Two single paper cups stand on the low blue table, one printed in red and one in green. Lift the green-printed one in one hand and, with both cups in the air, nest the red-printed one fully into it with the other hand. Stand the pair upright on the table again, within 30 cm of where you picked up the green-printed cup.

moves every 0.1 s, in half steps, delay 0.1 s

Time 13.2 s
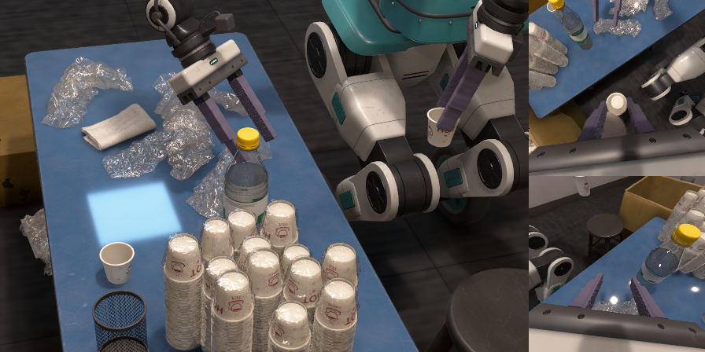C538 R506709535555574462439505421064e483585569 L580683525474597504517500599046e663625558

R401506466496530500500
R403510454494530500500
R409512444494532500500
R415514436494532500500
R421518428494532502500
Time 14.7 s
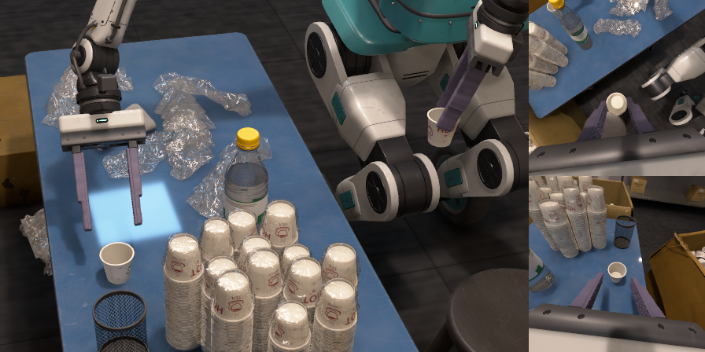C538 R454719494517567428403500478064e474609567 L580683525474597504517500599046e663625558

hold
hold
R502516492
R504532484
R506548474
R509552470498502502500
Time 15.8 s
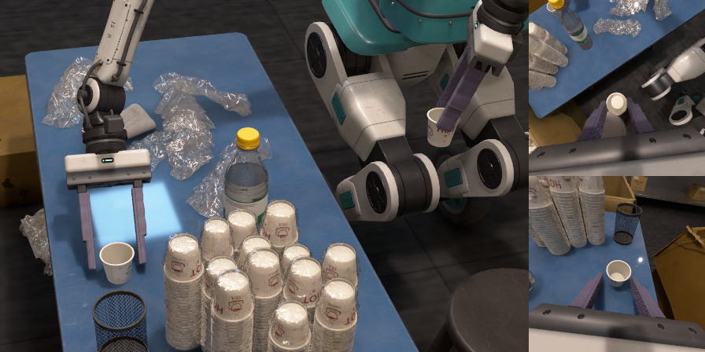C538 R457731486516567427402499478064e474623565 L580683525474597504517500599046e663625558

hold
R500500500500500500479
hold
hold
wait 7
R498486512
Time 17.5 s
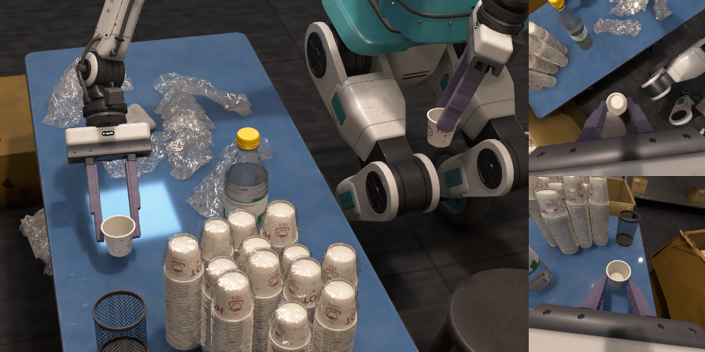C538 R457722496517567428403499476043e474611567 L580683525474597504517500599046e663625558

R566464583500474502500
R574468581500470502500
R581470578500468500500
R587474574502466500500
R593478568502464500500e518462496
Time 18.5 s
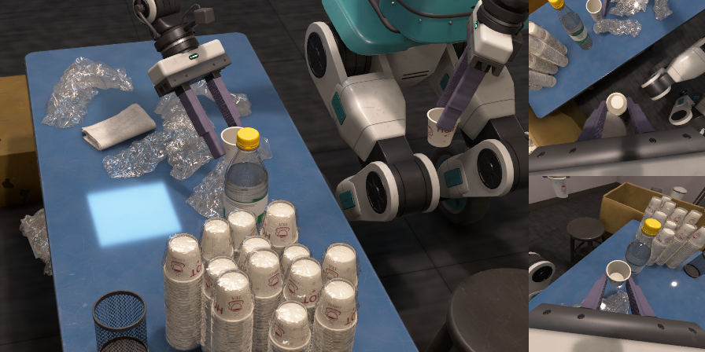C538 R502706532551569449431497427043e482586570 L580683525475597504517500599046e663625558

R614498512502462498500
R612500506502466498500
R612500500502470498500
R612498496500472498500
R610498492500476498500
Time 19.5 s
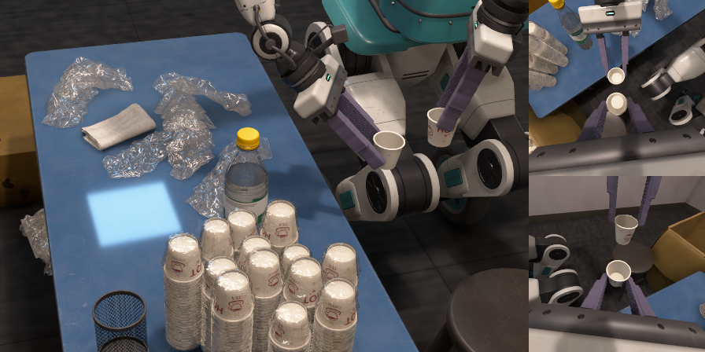C538 R563706529571568483477500403043e483594559 L580683525474597504517500599046e663625558

R570498483500492498500
R544500489500494498500
R520500494
R506498496
hold
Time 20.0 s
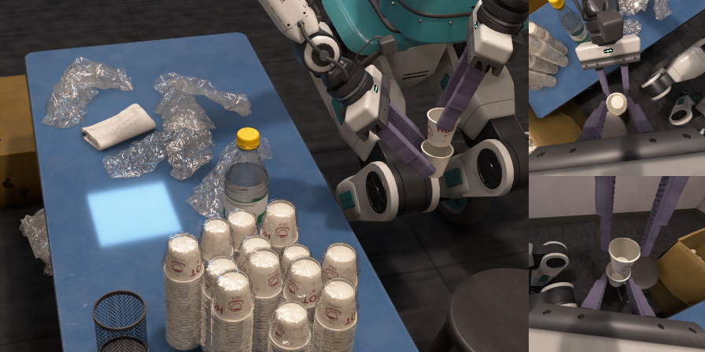C538 R579706525573568489484500401043e486601550 L580683525474597504517500599046e663625558

R500500500
hold
L500508500
L502520500
L502534498500498500500
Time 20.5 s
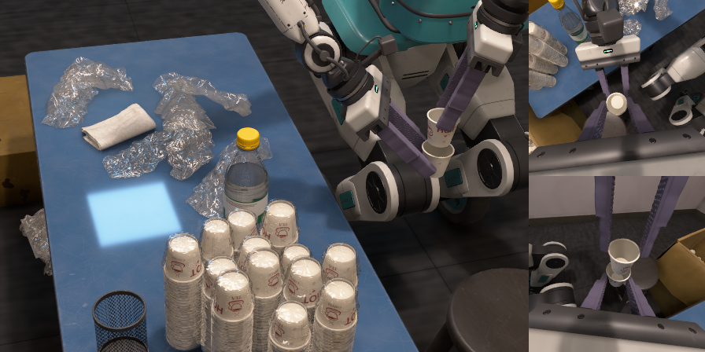C538 R579705525573567488484500401043e486601550 L580683525474597504517500599046e663626558

L502544498
L502544500500498500500
L502534500500498500500
L500526500
L500520500
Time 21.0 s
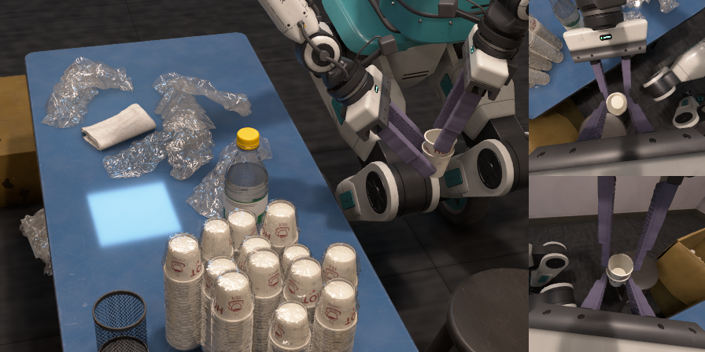C538 R579705525573567488484500401043e486601550 L581694525474597504515500599046e663631559

L500512500
hold
hold
hold
L500502500
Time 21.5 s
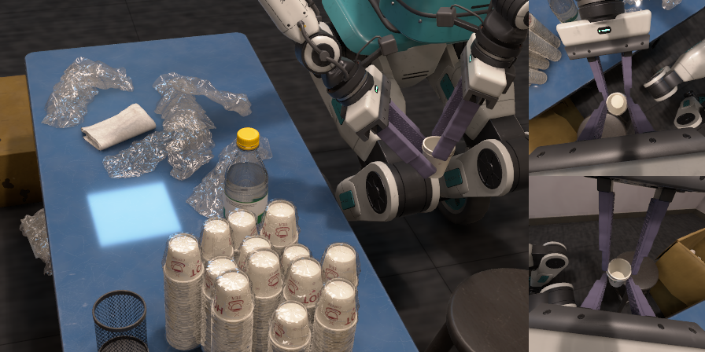C538 R579705525573567488484500401043e486601550 L581696524474597504515500599046e663632559

L500502500500500500518
hold
hold
hold
L500498500
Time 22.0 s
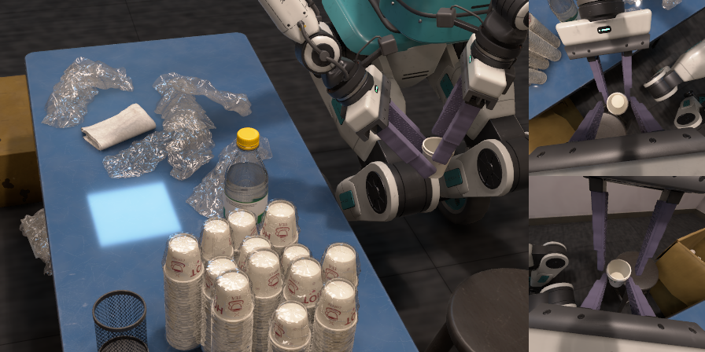C538 R579705525573567488484500401044e486601550 L581697524474597504515500599064e663632559

L500486500
L502468500
L508444498
R498500500 L514426498
R484500502 L524422498
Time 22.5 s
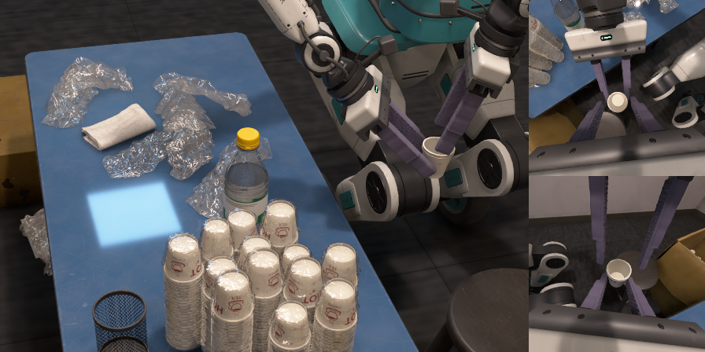C538 R579705525573567488484500401044e486601550 L581690524474597504515500599064e664629559

R466502505500502500500 L530428497
R440502511e494472526 L528446495
R420502516500502500500e497460528 L518466496
R406504516500504500500e502456526 L508484500
R400504518500504500500
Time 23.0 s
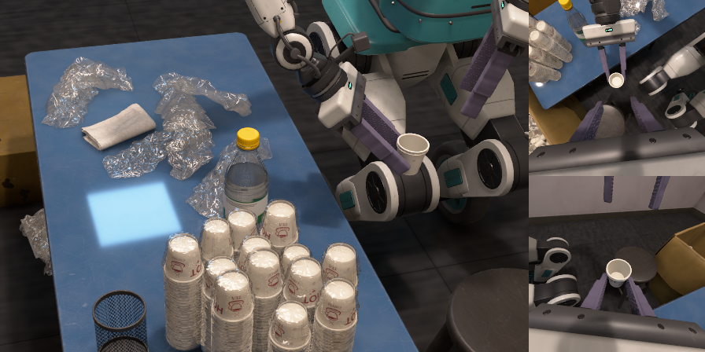C538 R567706528573567487483500402044e485595555 L588673523474597504515500599064e669620559

R396504516502506502500
R396504516502506504500
R396504516502506504500
R398502514502506502500 L500500500500500500540
R396502512504508502500 L500500500500500500540
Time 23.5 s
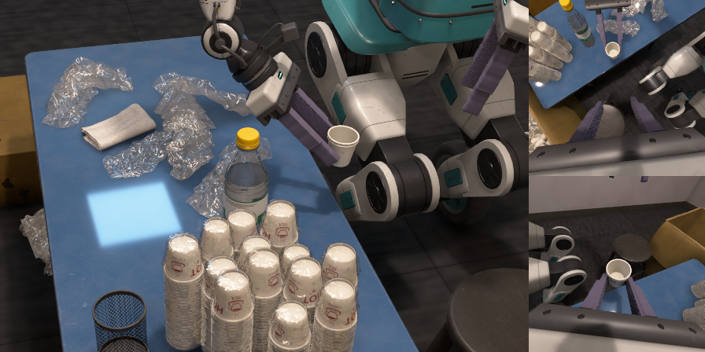C538 R539707533571568484477501403044e486587560 L588673523474597504515500599064e669620559

R396502512504508504500 L500500500500500500540
R396502512504508506500 L500500500500500500540
R396502510504510506500e498510496 L500500500500500500540
R396506500504514504500e492520494 L500500500500500500533
R398510486502516502500
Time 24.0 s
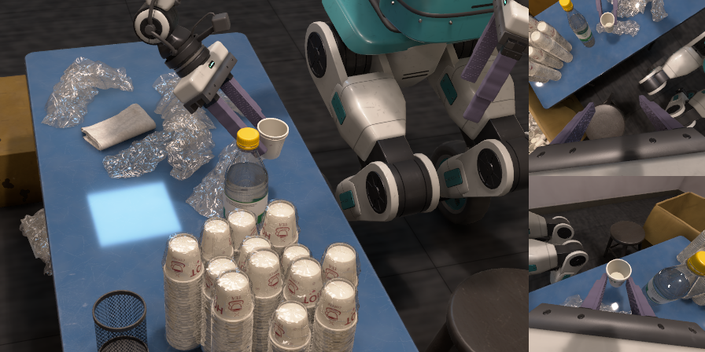C538 R510707536567571480469503405044e486587560 L588673523474597504515500599104e669620559

R405518464500520502500
R415526446498524500500
R431530427496528498500
R446534413494530498500
R454536403492530498500
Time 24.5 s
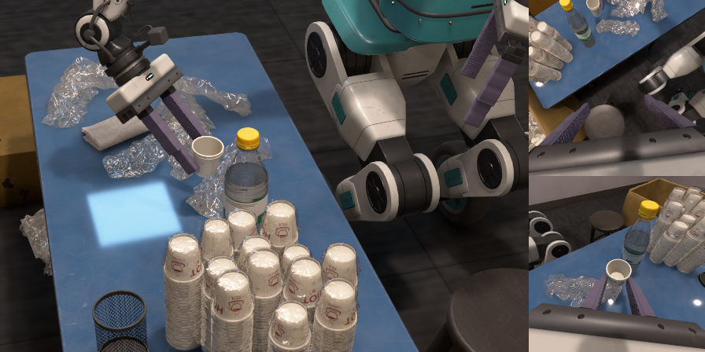C538 R485712526562571467451503413044e480599561 L588673523474597504515500599128e669620559

R460538403492530496500
R476546410494528496500
R494554420494522498500
R509550444496512500500
R515542468
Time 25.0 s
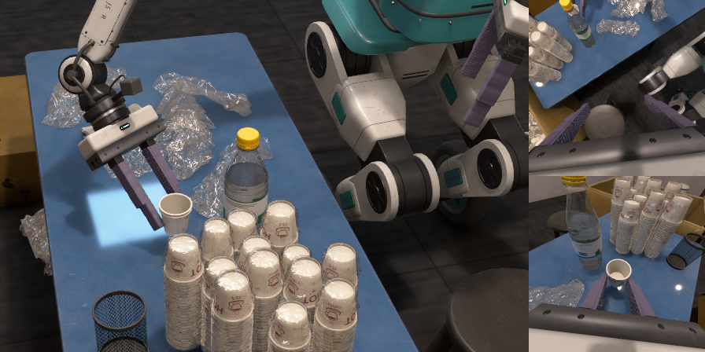C538 R476724502555567449431501427044e475618563 L588673523474597504515500599128e669620559

R510530484
R506522494
R502510498
R500504500
hold
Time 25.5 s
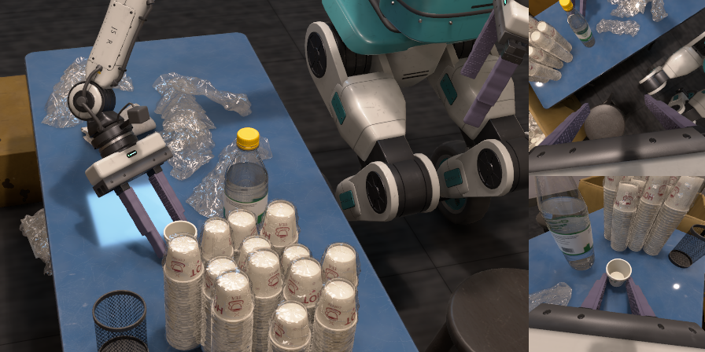C538 R479731498553566448430500429043e474626564 L588673523474597504515500599128e669620559

hold
R500500500500500500521
hold
hold
hold
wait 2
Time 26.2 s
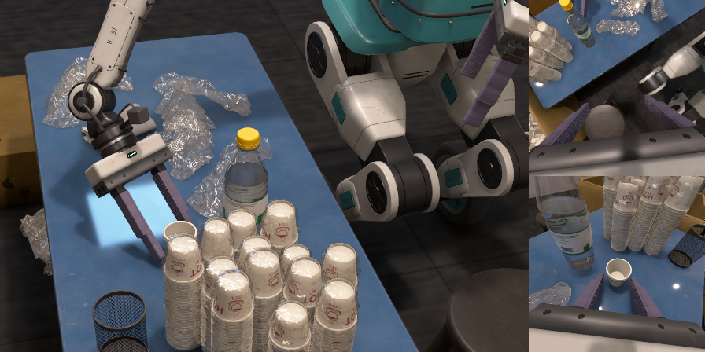C538 R479731498553566448430500429064e474626564 L588673523474597504515500599128e669620559

R500498500
R494488506
R486472514500500502500
R478448524
R467430531500500500540
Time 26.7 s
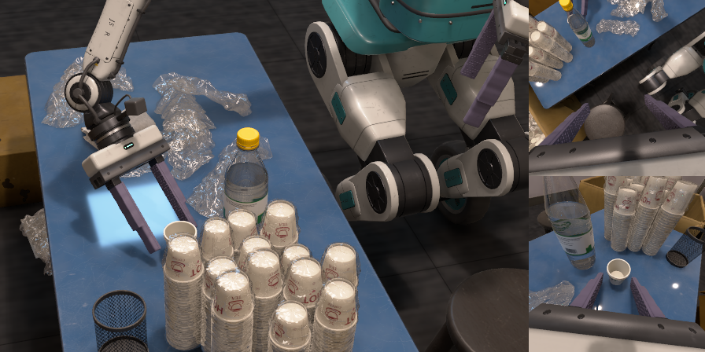C538 R477727500553567448430499429064e474622564 L588673523474597504515500599128e669620559

R463422533500500500540
R465422531500500500540
R474440526500498498540
R484462518500498498528
R492482508
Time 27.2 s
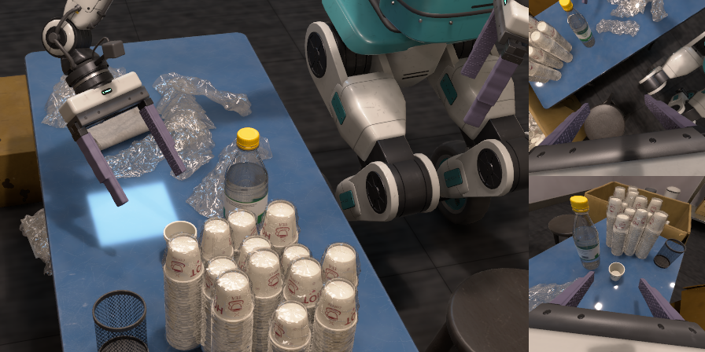C538 R468709508553567448430499429114e477606562 L588673523474597504515500599128e669620559

hold
hold
hold
hold
hold
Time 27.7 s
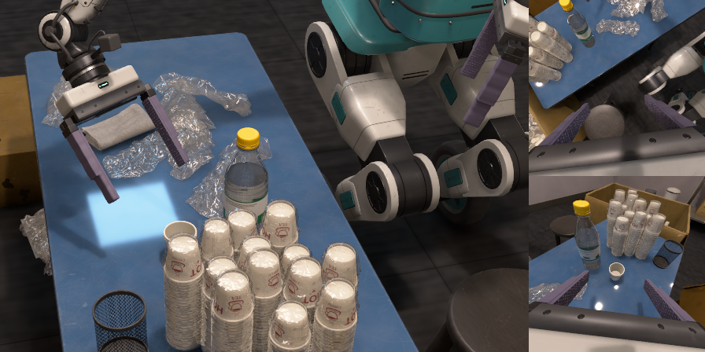C538 R467707509553567448430500428128e478605562 L588673523474597504515500599128e669620559

hold
hold
hold
hold
hold
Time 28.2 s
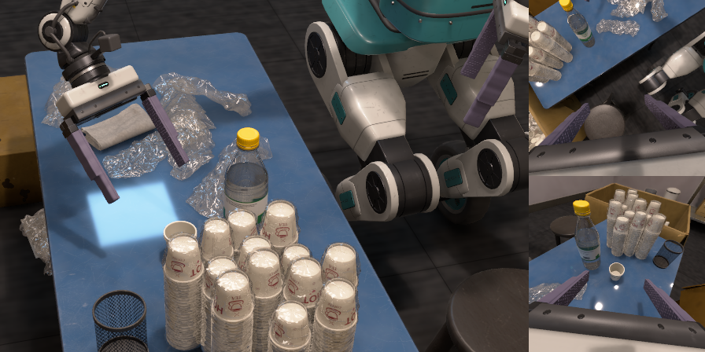C538 R467707509553567448430500428128e478605562 L588673523474597504515500599128e669620559

done
